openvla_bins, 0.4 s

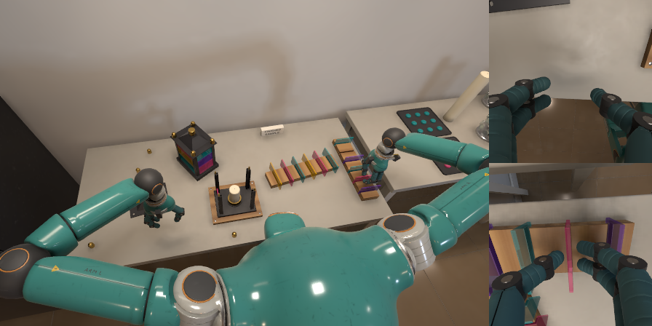R 501 56 1098, -3 60 80, 19 79 -58, 14, tips 0 -16 145, 12 15 147, -12 15 147. L -258 189 883, -4 60 80, 98 -13 14, 46, tips 0 32 145, 12 -31 147, -12 -31 147. Base. Camera 953, 3 -59 -80

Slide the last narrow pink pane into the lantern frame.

129 128 128 128 128 128 1 128 134 128 128 122 128 128 122 128 128 128 128 128 128 128 93 128 128 128 128 128 128 128 128 128 128 128 128
